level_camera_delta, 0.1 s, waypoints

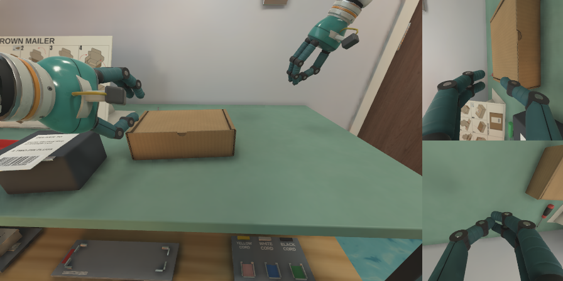R 244 68 507, -37 91 18, -90 -31 -30, 0, tips 0 -4 145, 12 5 146, -12 4 147. L -149 89 308, 22 35 91, -8 94 -35, 26, tips 0 22 145, 12 -21 147, -12 -21 147. Base. Head -7 28. Camera 220, 0 47 88, 100 0 0

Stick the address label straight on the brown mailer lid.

R500500499501500500501t500503499i500498500m500498499 L500500499500500500499t500500500i500501499m500500500 B467499582 E502500
